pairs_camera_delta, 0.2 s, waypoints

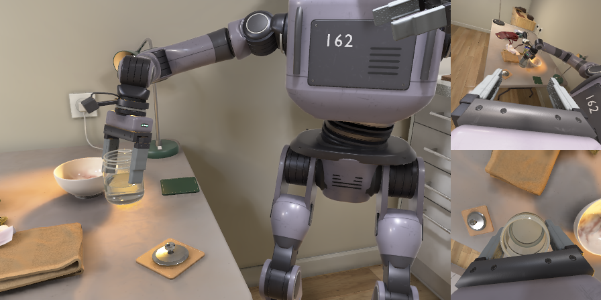R -215 47 836, -17 98 11, -78 -20 59, 79. L 270 -210 659, -94 28 20, 4 -49 87, 94. Camera 441, -1 -94 -34

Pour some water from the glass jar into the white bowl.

R: position x=+0 y=-20 z=-7 grip=-10 | L: position x=+0 y=-19 z=-7 rotation rx=+0.0 ry=+0.0 rz=+0.0
